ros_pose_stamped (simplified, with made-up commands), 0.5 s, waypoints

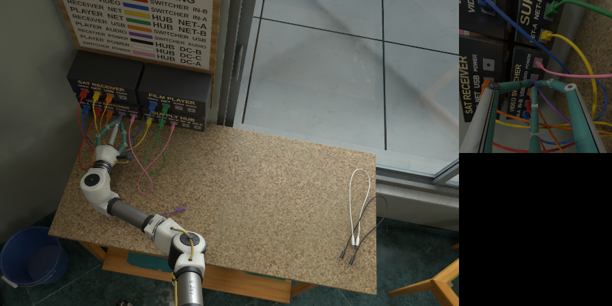R 774 175 186, 96 3 -27, -26 31 -91, 6, tips 0 -15 199, 7 3 198, -6 1 199. Base. Camera 100 -202 1419, 45 -3 -89, 11 -99 8
pose: {position: {x: 0.7738, y: 0.1754, z: 0.1858}, orientation: {x: -0.476, y: 0.638, z: -0.344, w: 0.497}}
gripper: {position: 0.0063}
thumb: {thumb_x: 0.0000, thumb_y: -0.0150, thumb_z: 0.1995}
index: {index_x: 0.0065, index_y: 0.0027, index_z: 0.1984}
middle: {middle_x: -0.0065, middle_y: 0.0014, middle_z: 0.1985}
base: {forward: 0.0000, left: 0.0000, turn_left: 0.000}

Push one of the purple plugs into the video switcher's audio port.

pose: {position: {x: 0.7879, y: 0.1724, z: 0.1881}, orientation: {x: -0.473, y: 0.638, z: -0.348, w: 0.498}}
gripper: {position: 0.0000}
thumb: {thumb_x: 0.0000, thumb_y: -0.0143, thumb_z: 0.1994}
index: {index_x: -0.0040, index_y: 0.0000, index_z: 0.1954}
middle: {middle_x: 0.0040, middle_y: -0.0003, middle_z: 0.1954}
base: {forward: 0.0001, left: -0.0001, turn_left: 0.000}
